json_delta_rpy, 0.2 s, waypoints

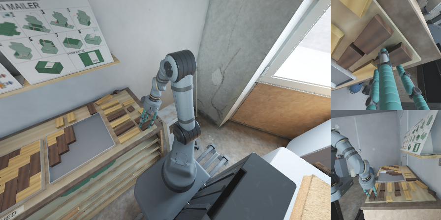R 416 -29 41, 0 45 -89, 0 -89 -45, 53. Base. Camera 2 120 659, 52 -41 -75, -62 -79 0

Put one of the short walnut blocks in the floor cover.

{"arm": {"position": {"x": 0.0, "y": 0.0, "z": 6.0}, "rotation": {"roll": 0.0, "pitch": 0.0, "yaw": -0.5}, "grip": 0.33}}
